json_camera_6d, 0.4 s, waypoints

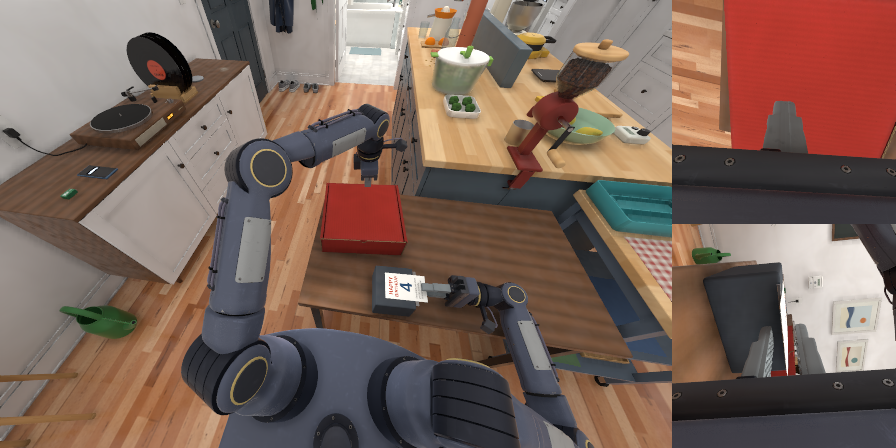R 248 184 630, -99 -7 7, -1 -61 -79, 22. L 105 -136 739, 9 50 86, -5 87 -50, 0. Base. Camera 687, 0 -61 -79
{"right": {"position": [0.248, 0.184, 0.630], "rotation": [-0.100, 0.791, -0.603, -0.009, -0.607, -0.795], "gripper": 0.022}, "left": {"position": [0.105, -0.136, 0.739], "rotation": [0.995, -0.001, -0.100, -0.049, 0.866, -0.497], "gripper": 0.000}, "base": [0.000, 0.000, 0.000]}

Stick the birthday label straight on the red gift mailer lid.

{"right": {"position": [0.248, 0.184, 0.630], "rotation": [-0.101, 0.789, -0.606, -0.027, -0.611, -0.791], "gripper": 0.011}, "left": {"position": [0.105, -0.136, 0.739], "rotation": [0.995, -0.001, -0.100, -0.049, 0.866, -0.497], "gripper": 0.002}, "base": [0.000, 0.000, 0.000]}
